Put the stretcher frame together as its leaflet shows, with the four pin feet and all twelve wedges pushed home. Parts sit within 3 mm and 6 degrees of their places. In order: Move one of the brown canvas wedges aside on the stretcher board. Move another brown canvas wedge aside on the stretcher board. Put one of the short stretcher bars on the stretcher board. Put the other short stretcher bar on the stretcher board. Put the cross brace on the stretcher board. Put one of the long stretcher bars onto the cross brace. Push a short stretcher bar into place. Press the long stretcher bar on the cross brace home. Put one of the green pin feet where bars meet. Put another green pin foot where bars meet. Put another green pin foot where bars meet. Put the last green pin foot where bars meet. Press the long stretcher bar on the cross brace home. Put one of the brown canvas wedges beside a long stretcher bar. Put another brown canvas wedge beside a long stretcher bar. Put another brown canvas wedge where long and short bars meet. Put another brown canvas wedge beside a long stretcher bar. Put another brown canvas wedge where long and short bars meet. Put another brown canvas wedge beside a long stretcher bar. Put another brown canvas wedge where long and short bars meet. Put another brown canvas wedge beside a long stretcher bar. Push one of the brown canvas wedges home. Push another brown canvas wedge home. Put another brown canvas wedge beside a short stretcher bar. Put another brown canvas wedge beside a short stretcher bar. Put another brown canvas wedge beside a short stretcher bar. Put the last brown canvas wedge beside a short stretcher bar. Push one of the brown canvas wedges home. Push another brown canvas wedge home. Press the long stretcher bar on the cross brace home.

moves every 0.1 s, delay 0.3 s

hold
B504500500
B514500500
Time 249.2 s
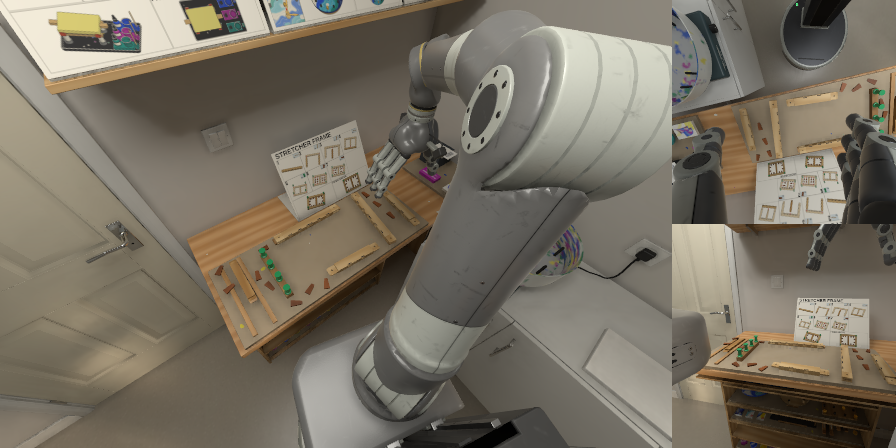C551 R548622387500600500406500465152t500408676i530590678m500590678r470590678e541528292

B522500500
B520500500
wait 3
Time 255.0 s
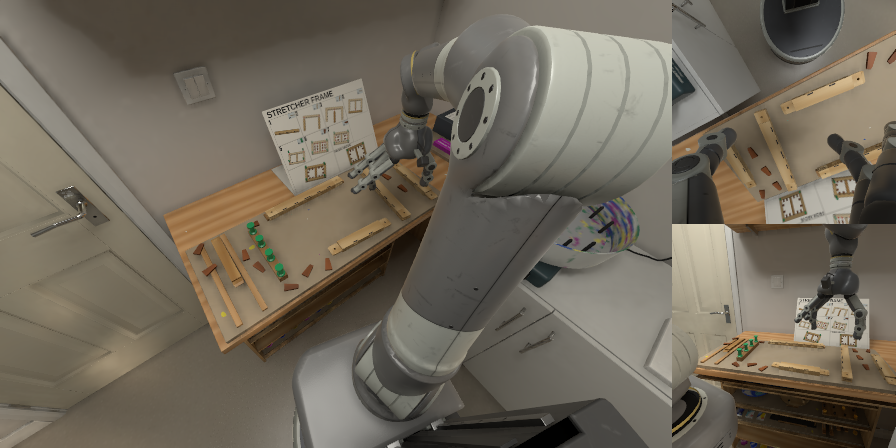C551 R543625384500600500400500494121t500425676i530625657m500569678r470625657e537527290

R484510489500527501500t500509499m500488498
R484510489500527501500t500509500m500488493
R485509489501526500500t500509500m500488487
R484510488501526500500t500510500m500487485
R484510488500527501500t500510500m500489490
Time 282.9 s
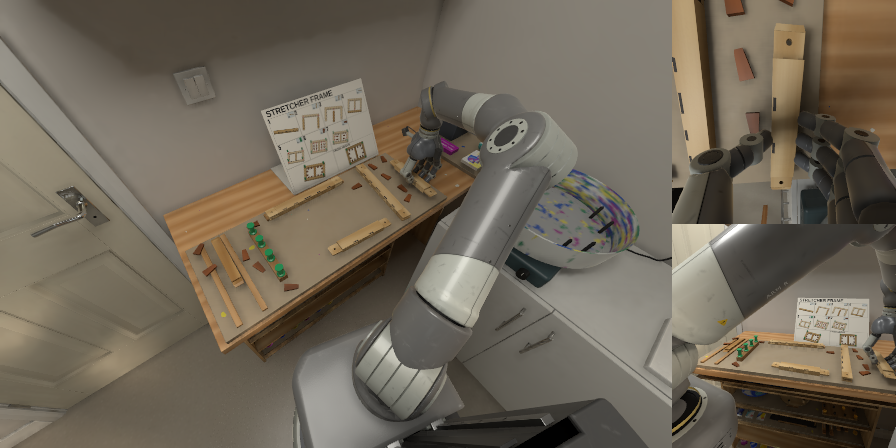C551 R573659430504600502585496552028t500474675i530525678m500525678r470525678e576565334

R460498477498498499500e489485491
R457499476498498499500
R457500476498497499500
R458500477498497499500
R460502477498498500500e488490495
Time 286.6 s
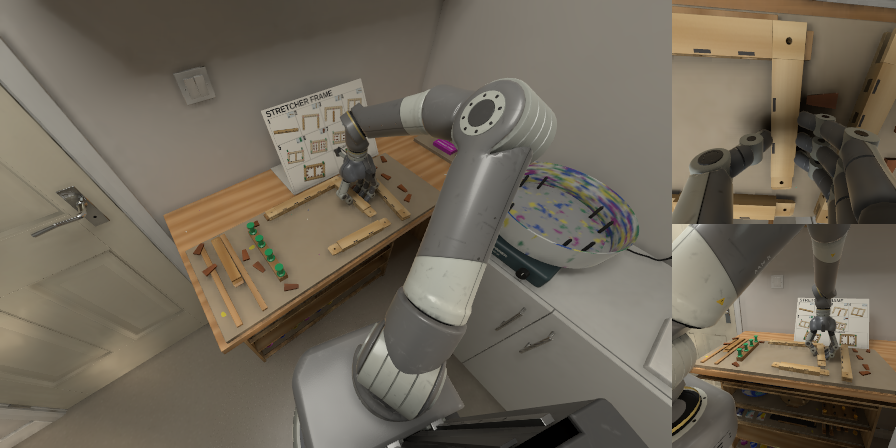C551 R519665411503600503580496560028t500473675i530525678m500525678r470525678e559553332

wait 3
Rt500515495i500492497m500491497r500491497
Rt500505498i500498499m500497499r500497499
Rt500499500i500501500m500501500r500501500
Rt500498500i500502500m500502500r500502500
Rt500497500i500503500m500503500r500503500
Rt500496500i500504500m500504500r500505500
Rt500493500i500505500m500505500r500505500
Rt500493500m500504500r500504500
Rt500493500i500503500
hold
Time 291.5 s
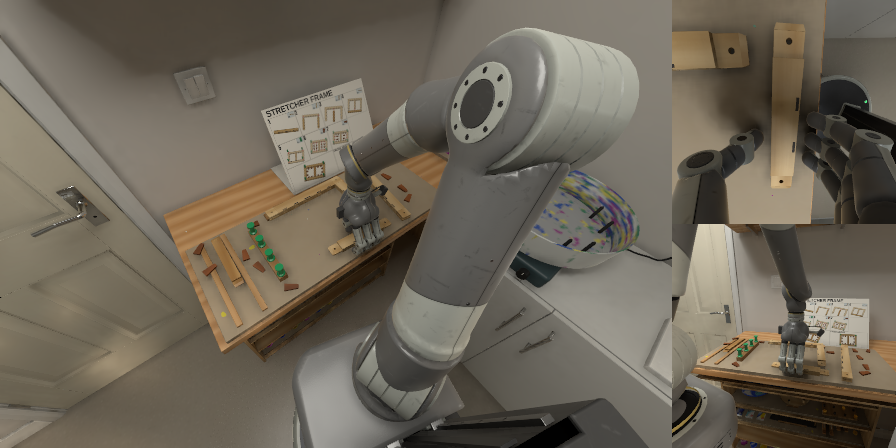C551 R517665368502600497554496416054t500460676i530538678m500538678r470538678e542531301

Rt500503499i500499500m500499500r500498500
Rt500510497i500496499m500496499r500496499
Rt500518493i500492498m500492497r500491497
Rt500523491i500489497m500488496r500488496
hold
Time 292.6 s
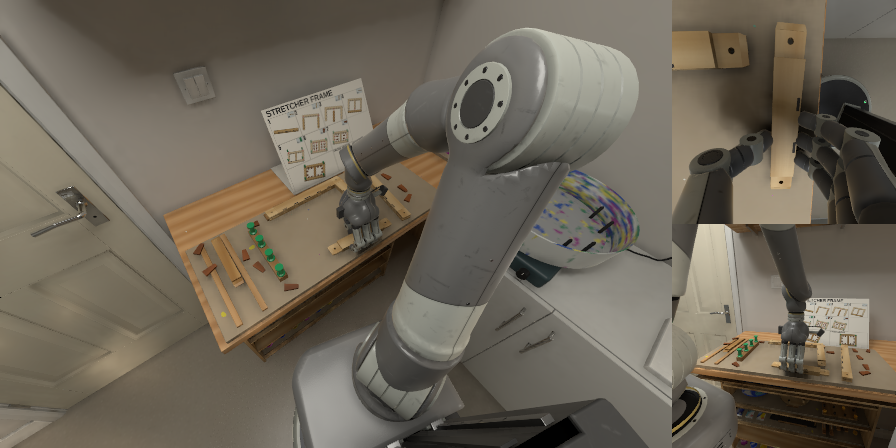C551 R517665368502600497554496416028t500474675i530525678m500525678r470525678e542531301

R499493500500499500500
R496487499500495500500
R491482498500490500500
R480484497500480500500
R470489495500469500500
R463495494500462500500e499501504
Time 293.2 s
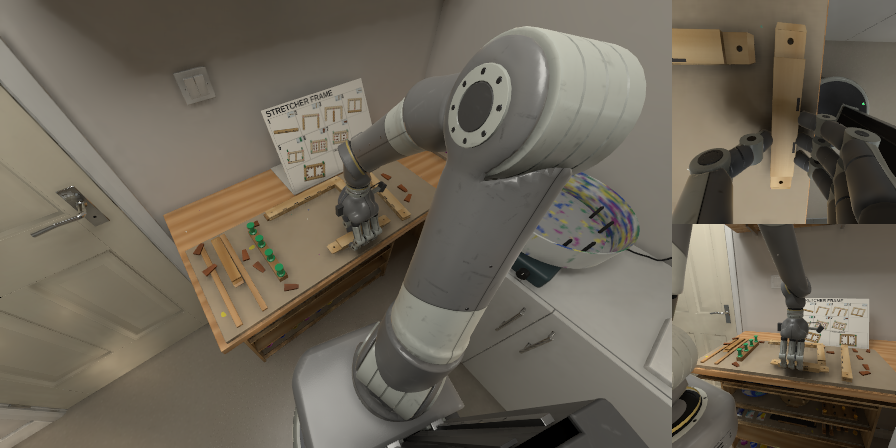C551 R516661368502600497558496419028t500474675i530525678m500525678r470525678e540530299

R459499493500458500500
R458501493499457500500
R458501493499457500500
R460503494500459501500e504507520
R463506494500461501500e505509523
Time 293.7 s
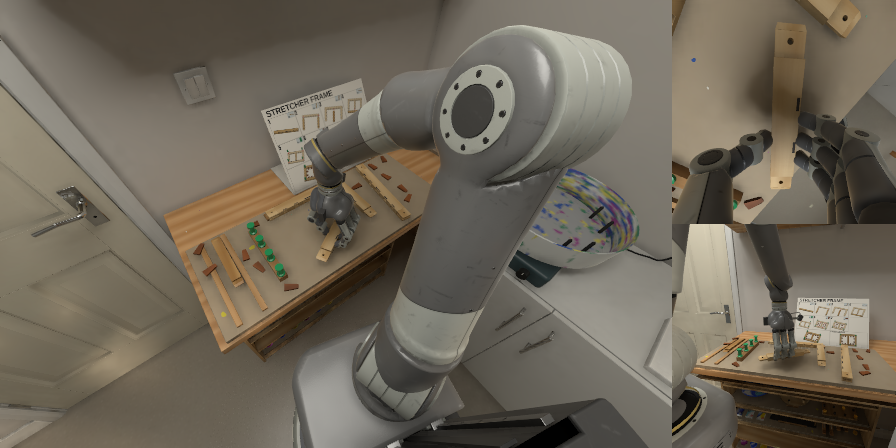C551 R497657365504600499596496472028t500474675i530525678m500525678r470525678e538529298

R467508495500464501500e502510525
R471509495500469501500e500510523
R478508496500478501500e499509518
R485506498501486501500e498506512
R492503499501493500500e499503506
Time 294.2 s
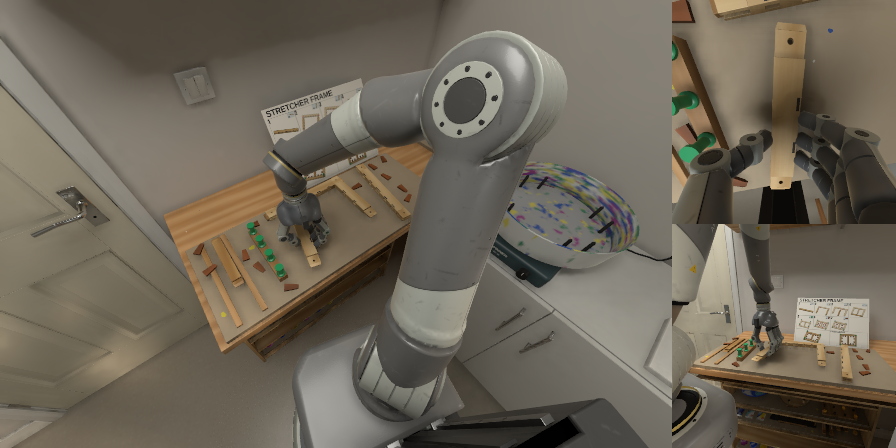C551 R477660361504600502589496545028t500474675i530525678m500525678r470525678e539534310

hold
hold
hold
R500500500
hold
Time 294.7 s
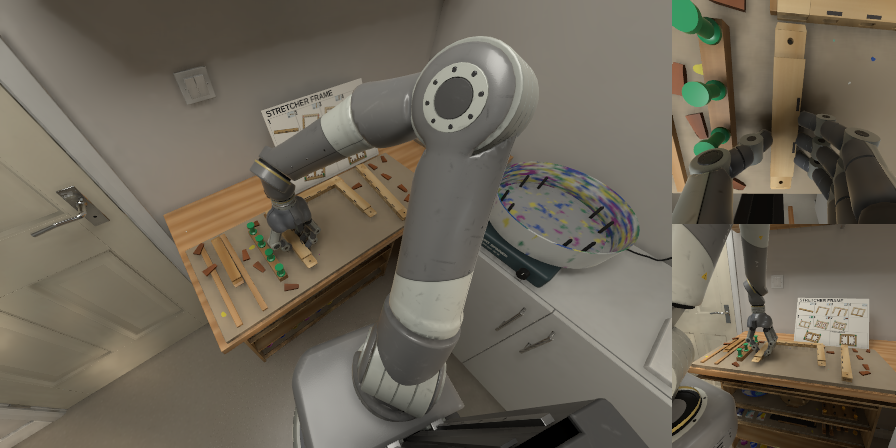C551 R471663360503600503579496561028t500474675i530525678m500525678r470525678e538536316

hold
R499501501
R499503502
R498506504
R496507506
R495505508
R493502509
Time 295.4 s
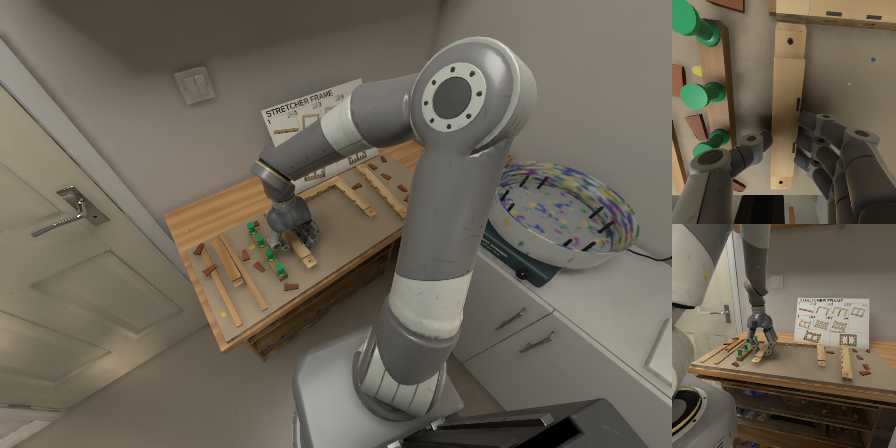C551 R471663361503600503580496560028t500474675i530525678m500525678r470525678e538537317

R493500510
R492500511
R491500512
R491500511
R493500509
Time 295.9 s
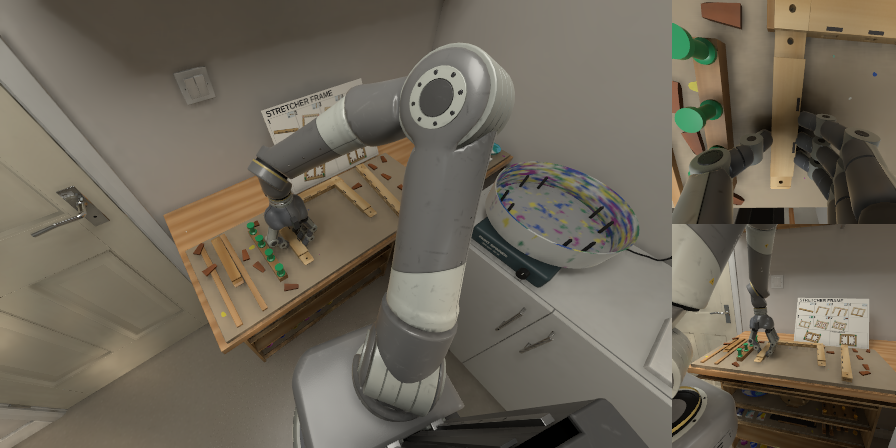C551 R468665366503600503580496560028t500474675i530525678m500525678r470525678e535540324

R496500505
R498500503
hold
hold
R500500501500500500500
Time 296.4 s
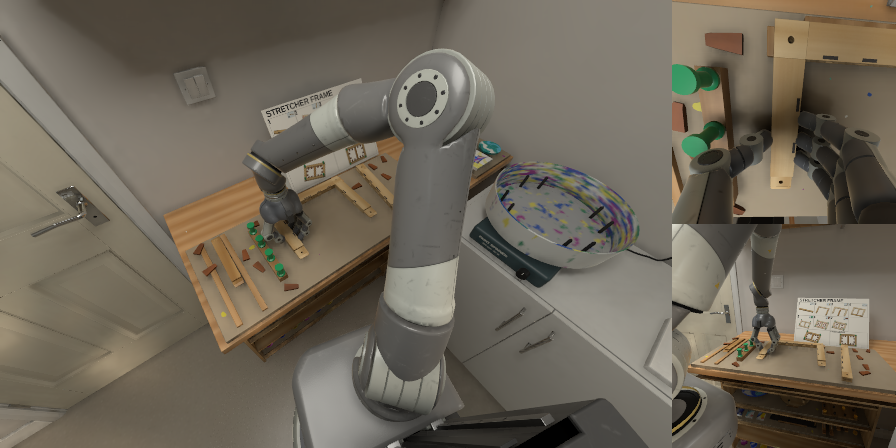C551 R464665370503600503580496560028t500474675i530525678m500525678r470525678e533543327

hold
hold
R499500501
R500500500
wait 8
Rt500512496i500493498m500493498r500492498
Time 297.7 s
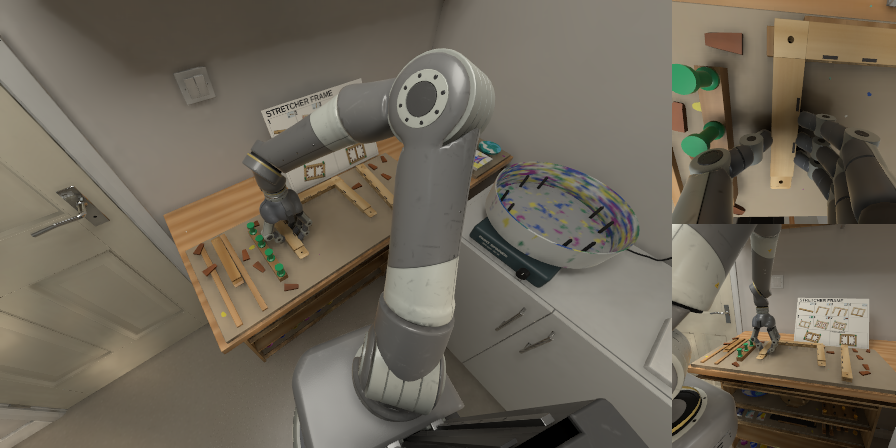C551 R464665370504600503580496560030t500473675i530525678m500525678r470525678e533542326

Rt500501500i500499500m500499500r500499500
Rt500499500i500501500m500501500r500501500
Rt500498500i500503500m500503500r500503500
Rt500497500i500504500m500504500r500504500
Rt500494500i500506500m500506500r500507500
Rt500493500
Rt500493500r500503500
Rt500494500
Rt500495500
R500499500
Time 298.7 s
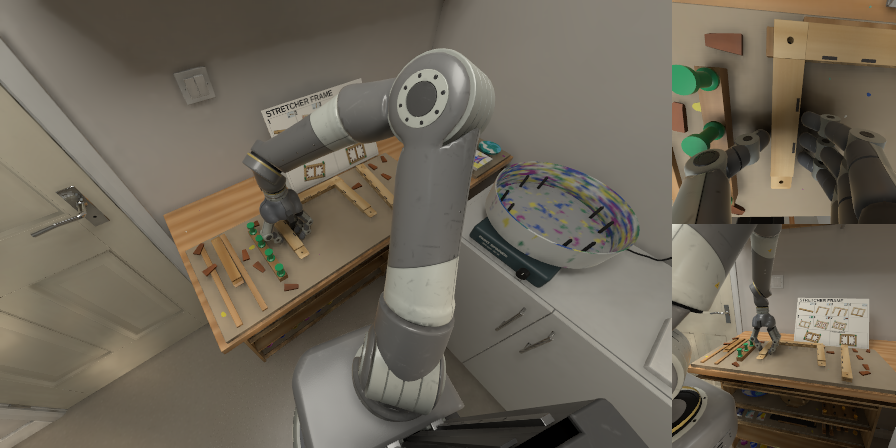C551 R464665370503600503580496560041t500468675i530532678m500532678r470532678e533542326

R499496501500499500500t500498501
R498489501500498501500t500501501
R499479500500498501500t500503500
R501473496500495500500t500503500
R501472489500489500500
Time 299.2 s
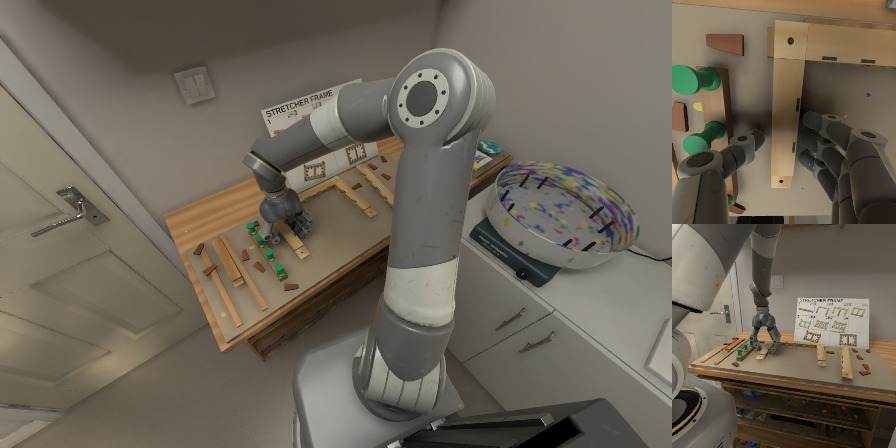C551 R464665370503600502579496561048t500462676i530533678m500533678r470533678e534542326

R501477483500482500500e507489479
R501486477500476499500e509492482
R501495477500475499500e508494487
R500499483500481500500
R500500490499489500500
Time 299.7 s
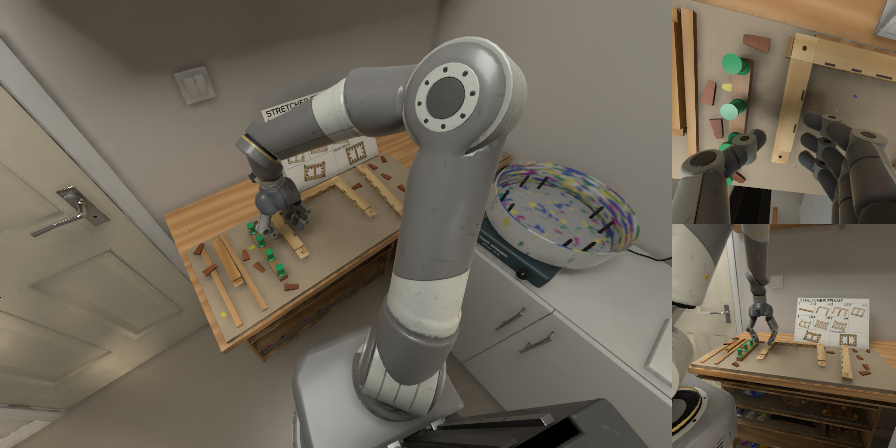C551 R464651365502600504564496577045t500464676i530533678m500533678r470533678e537535314

R500500496
R500500498
hold
hold
hold
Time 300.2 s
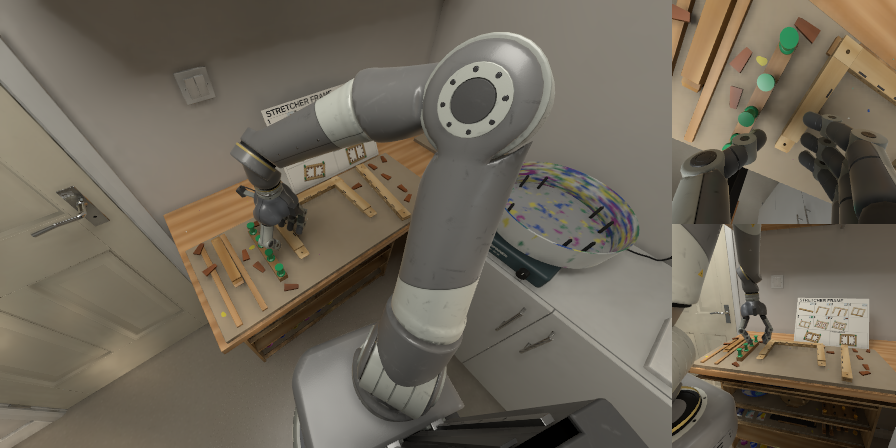C551 R465650358501600504543496590045t500464676i530533678m500533678r470533678e539534311

Rr500501500
Rt500493502i500511503m500507502r500512502
Rt500477506i500536504m500525505r500533505
Rt500458504i500571491m500538503r500566493
Rt500455499i500566484m500547498r500574479
Rt500463494i500546481m500534495r500553477
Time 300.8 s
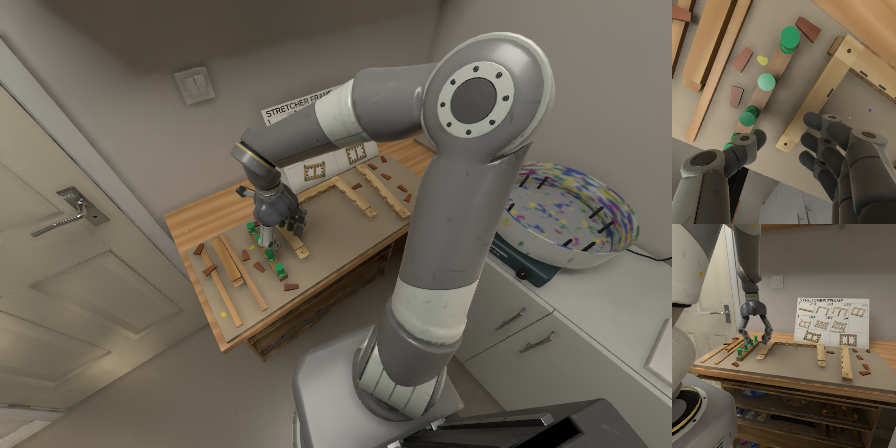C551 R464650358502600504544496590048t500463676i530535679m500534679r470536679e539534312

Rt500480495i500521487
Rt500490497i500513490r500509493
Ri500509493r500505495
Rt500501499m500497500
R500500500500499500500t500511499i500503498m500489500
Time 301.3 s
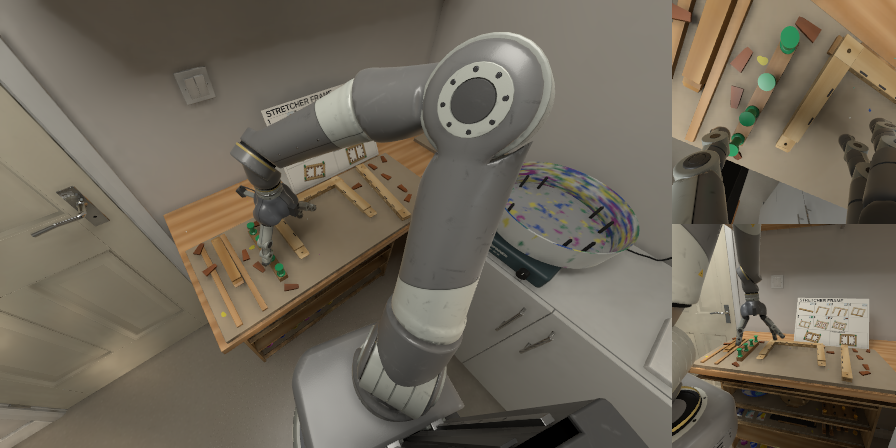C551 R464650358502600504544496590152t500412678i530615664m500588679r470620662e539534312

R499500500500497500500m500489500
R495501500500492500500t500510499m500490499
R491502499500487500500t500508499m500490499
R489503499501483500500t500507500m500489500
R488502499501480500500t500507500m500488500
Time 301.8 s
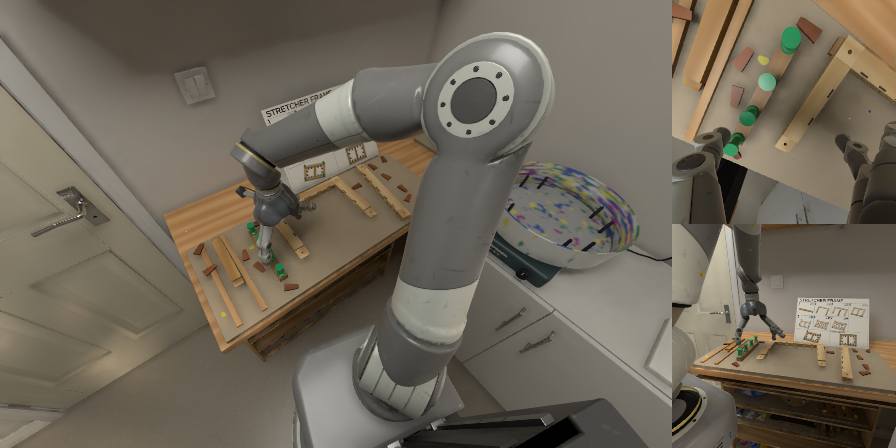C551 R464650358501600504542496591139t500417676i530625657m500580679r470620661e539534312

R488501498500479500500t500507500m500488500e502508514
R487501498500479500500t500507500m500488500e502509515
R487501499500480500500t500508500m500488500
R487501498500480500500t500508500m500488500
R487501498500479500500t500509500m500488495
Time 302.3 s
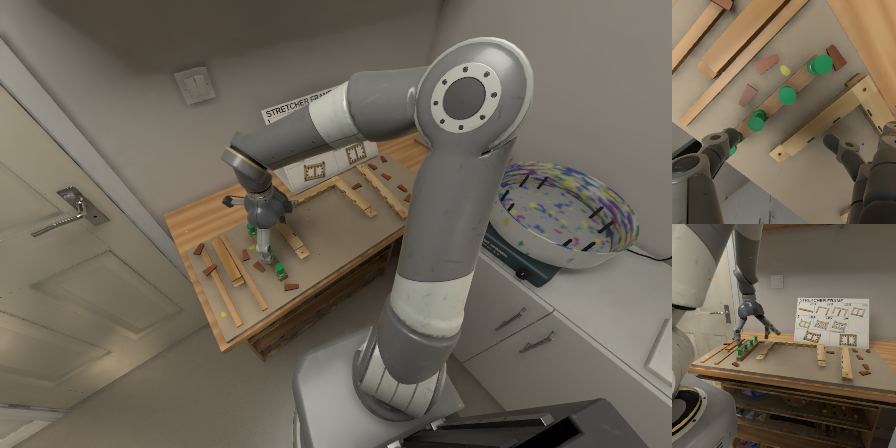C551 R458651357500600505505495600108t500429676i530624657m500560678r470619662e539538319

R488501499501479501500t500509499m500488489
R487501498500480501500t500510499m500487483
R487501498500480500500t500510500m500489488e498509514
R487501499500479500500t500510499m500491493e498509514
R488501499500479500500t500512492m500497498e497509512
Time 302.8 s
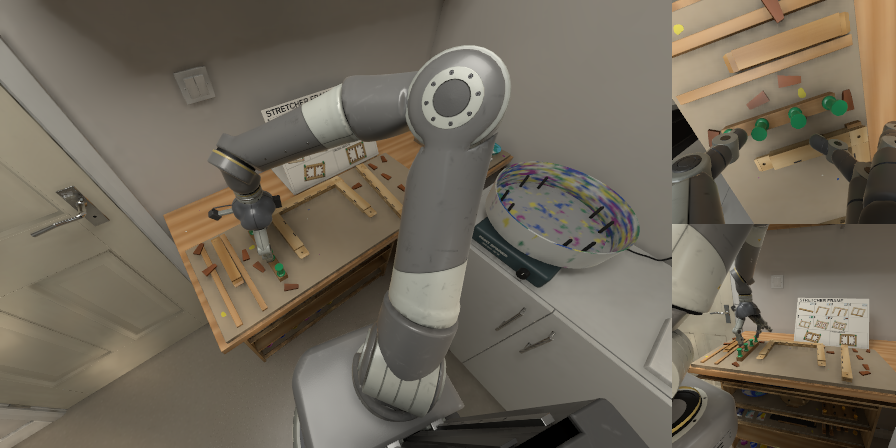C551 R451652356498600505470495595080t500439676i530624657m500542673r470619662e538541324

R487501499501480500500t500512488m500497499e496508511
R487501499501480500500t500513485
R486501500500479501500t500514492
R487501499500479501500t500506501i500498502m500491497r500503497
R488501498500479500500t500496504i500500499m500499500r500505495
